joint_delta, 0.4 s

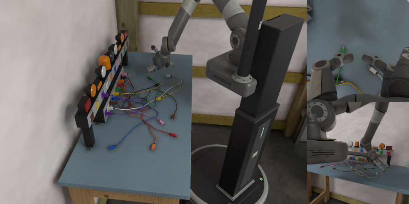R joints 14 52 43 127 76 -55 46, 563 155 902, 51 -7 -86, 0 -100 9, 22, tips 0 -24 158, 30 124 157, 0 21 160, -30 124 157. Torso joints 860. Base. Camera -620 1118 1778, 63 -50 -60, -62 -78 0

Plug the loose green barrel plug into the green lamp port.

R385556462530492221836501t500500500i500499500m500500500r500501500 B500500500
